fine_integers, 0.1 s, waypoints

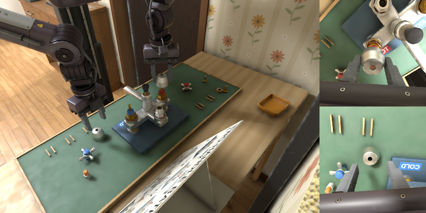R 408 -178 93, 0 0 -100, -28 96 0, 53. L 448 80 172, 0 0 -100, -62 -78 0, 42. Base. Camera 934 -297 580, -60 45 -66, 62 78 -4
40785,-17779,9340,4442,-31099,-44,5253,44833,7996,17185,-29654,10351,-43,4242,0,0,0

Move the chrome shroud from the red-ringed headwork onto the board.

42759,-14224,14750,4941,-31036,27,4452,45276,13261,17326,-29594,10574,18,3245,20,-90,-9
